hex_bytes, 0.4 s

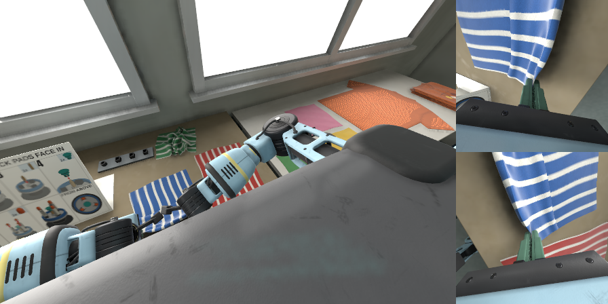R -123 586 209, -18 95 27, -38 -32 87, 3. L -307 585 119, -25 94 23, 35 31 -88, 3. Base. Head -25 50. Camera 1433, 0 77 64, 100 0 0

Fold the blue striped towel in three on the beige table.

7F26908636617F67FFF8281796B85C98D7F67FEF85800800800800800
